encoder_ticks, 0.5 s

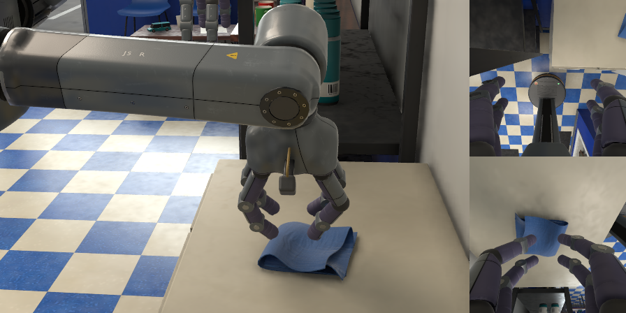R joints 108 57 -116 60 -56 85 -1, 705 -386 82, 0 34 -94, -100 0 0, 38, tips 22 -29 176, 22 28 176, -22 28 176, -22 -28 176. L joints 125 29 -102 87 -60 97 -33, 533 3 265, 0 0 -100, 0 -100 0, 151, tips 22 88 176, 22 -88 176, -22 -88 176, -22 88 176. Torso joints 617. Camera 728 -1153 479, -12 92 -37, 99 12 -3
3271,2694,731,2729,1410,3020,2033,38,22,-29,176,22,28,176,-22,28,176,-22,-28,176,3470,2374,886,3035,1367,3154,1670,151,22,88,176,22,-88,176,-22,-88,176,-22,88,176,617

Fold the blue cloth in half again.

3285,2698,711,2739,1418,3015,2032,40,22,-30,176,22,29,176,-22,30,176,-22,-30,176,3469,2374,886,3036,1366,3152,1670,151,22,88,176,22,-88,176,-22,-88,176,-22,88,176,619
